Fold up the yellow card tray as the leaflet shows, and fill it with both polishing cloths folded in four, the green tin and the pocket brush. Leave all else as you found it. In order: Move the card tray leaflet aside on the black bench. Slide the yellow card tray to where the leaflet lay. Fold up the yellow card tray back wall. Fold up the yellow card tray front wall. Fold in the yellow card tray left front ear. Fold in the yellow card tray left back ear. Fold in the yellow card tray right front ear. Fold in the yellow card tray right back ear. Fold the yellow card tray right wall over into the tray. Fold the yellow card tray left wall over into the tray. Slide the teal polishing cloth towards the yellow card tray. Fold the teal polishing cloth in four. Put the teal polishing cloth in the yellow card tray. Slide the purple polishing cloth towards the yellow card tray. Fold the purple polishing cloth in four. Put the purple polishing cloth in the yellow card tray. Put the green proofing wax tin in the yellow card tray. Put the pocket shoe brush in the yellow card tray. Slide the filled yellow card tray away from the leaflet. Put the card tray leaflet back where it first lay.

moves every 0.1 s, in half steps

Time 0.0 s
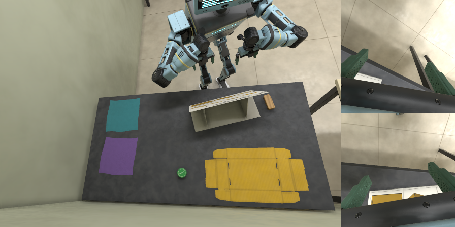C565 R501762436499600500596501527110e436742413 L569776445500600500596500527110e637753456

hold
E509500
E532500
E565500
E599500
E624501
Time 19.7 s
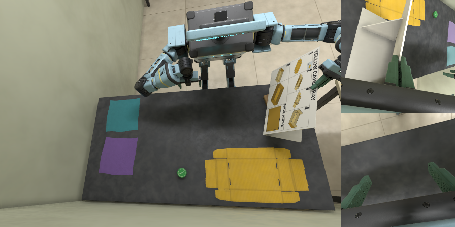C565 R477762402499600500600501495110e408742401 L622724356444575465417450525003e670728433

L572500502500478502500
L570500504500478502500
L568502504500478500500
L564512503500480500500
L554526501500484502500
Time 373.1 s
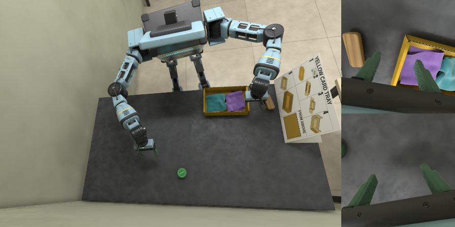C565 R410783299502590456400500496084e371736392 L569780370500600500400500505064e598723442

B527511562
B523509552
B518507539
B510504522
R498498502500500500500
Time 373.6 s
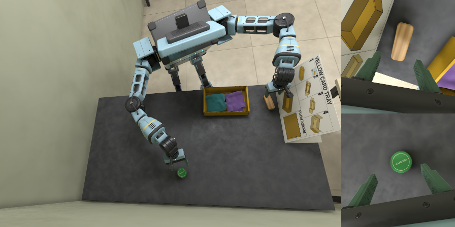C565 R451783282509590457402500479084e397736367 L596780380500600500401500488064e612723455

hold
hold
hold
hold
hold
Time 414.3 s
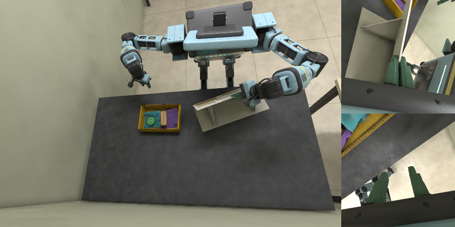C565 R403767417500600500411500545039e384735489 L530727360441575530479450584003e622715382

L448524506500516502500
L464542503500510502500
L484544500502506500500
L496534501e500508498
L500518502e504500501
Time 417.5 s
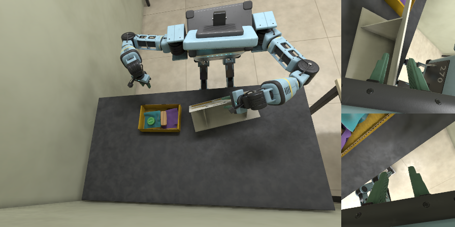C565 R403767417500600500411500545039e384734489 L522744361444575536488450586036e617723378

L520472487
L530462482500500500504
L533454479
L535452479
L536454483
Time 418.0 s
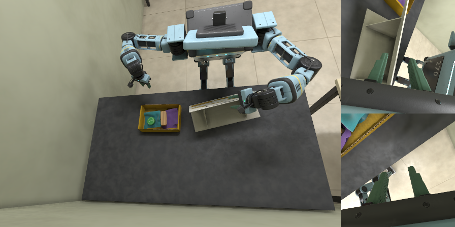C565 R403767417500600500411500545039e384734489 L530733356444575536487450586040e618719380

L538454486
L542458496
L544464512
L544472528500500500503
L544480538
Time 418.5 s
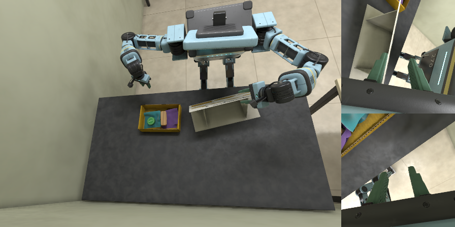C565 R403767417500600500411500545039e384734489 L542723358444575535487450586043e624715383

L543486542500500500505
L541486545e549494531
L541486545500500500503
L541486547
L541486547
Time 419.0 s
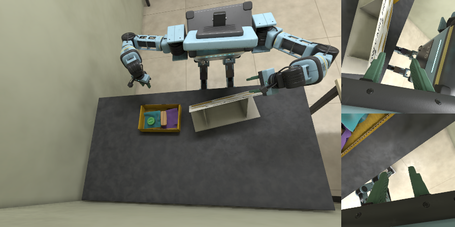C565 R403767417500600500411500545039e384735489 L553719370444575535487450586049e637715391

L543488544
L541488545502502500505
L541488545
L541488545500500500500
L543488546
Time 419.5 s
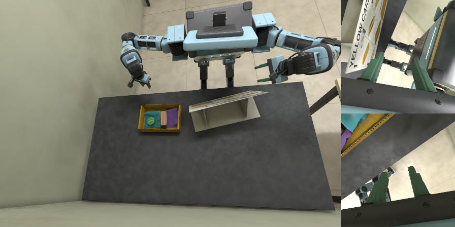C565 R403767417500600500411500545039e384735489 L564716382444575535487450586054e647716399

L541486547500500500505
L541486545
L536488539
L529492530e522500529
L519496519e515500520
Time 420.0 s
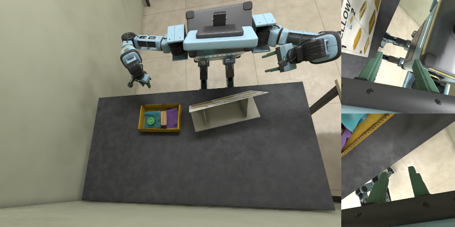C565 R403767417500600500411500545039e384735489 L574713393444575535487450586059e655717408

L507498509e505496509
L500500502502502500504e500500500
hold
L500500498500500500500
hold
hold
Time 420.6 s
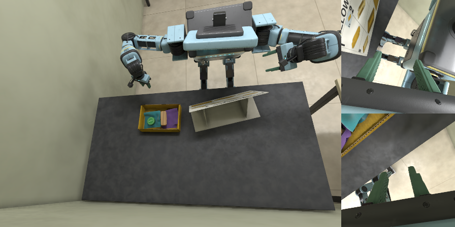C565 R403767417500600500411500545039e384735489 L574713393444575536487450586063e656717409

hold
hold
L500500500500500500503
hold
L500500500500500500497
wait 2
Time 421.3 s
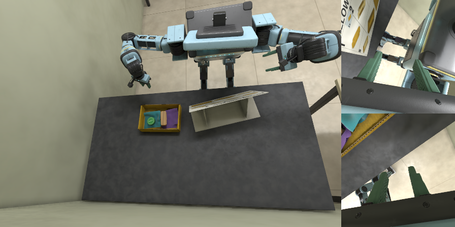C565 R403767417500600500411500545039e384735489 L574713393444575535487450586060e656717409

hold
hold
hold
hold
hold
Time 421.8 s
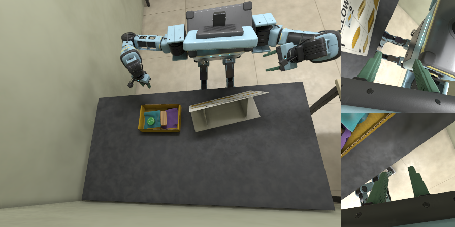C565 R403767417500600500411500545039e384735489 L574713393444575536487450586060e656717409

done
